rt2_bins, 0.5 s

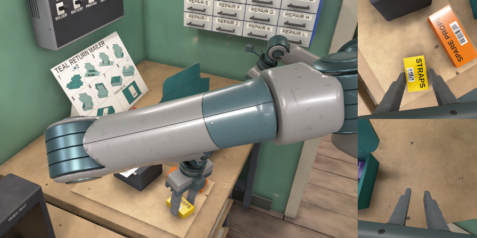R 625 -237 103, 42 7 -91, 16 -99 0, 30. L 401 273 23, 17 1 -98, 3 -100 0, 53. Base. Camera -111 738 794, 63 -54 -56, -65 -76 2

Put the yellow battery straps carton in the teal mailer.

0 128 128 128 128 128 128 196 128 127 130 128 128 128 189 128 128 128
